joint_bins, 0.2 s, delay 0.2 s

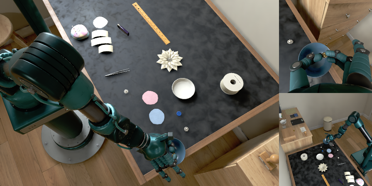R joints -32 41 124 -10 -37 55, 549 390 72, 59 54 -60, 79 -53 30, 9, tips 0 -18 128, 35 80 145, 12 8 130, -12 11 131, -35 80 145. Camera 583 220 962, -33 19 -92, 49 87 0

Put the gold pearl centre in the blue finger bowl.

129 129 128 126 127 128 0 128 128 128 128 128 128 128 128 128 128 128 128 128 128 128
